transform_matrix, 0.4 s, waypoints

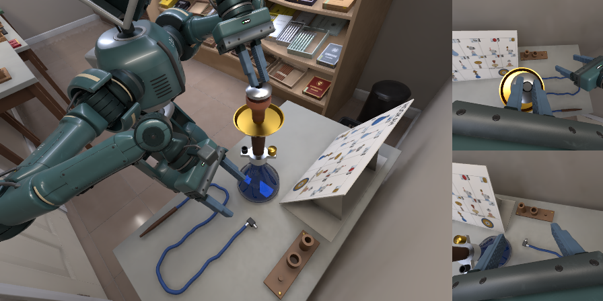R 465 -327 305, 64 1 -77, 3 -100 0, 80. L 465 -128 459, 44 -38 -81, -65 -76 -1, 16. Base. Camera 575 -519 722, -31 55 -77, 93 36 -11
right matrix: 0.769 0.026 0.638 0.465 0.021 -1.000 0.015 -0.327 0.638 0.002 -0.770 0.305; gripper: 0.080
left matrix: 0.614 -0.653 0.444 0.465 -0.534 -0.758 -0.376 -0.128 0.582 -0.006 -0.813 0.459; gripper: 0.016
base: 0.000 0.000 0.000

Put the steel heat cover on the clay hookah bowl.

right matrix: 0.770 0.026 0.638 0.465 0.021 -1.000 0.015 -0.327 0.638 0.002 -0.770 0.305
left matrix: 0.616 -0.653 0.441 0.466 -0.538 -0.757 -0.370 -0.128 0.576 -0.010 -0.818 0.446; gripper: 0.000
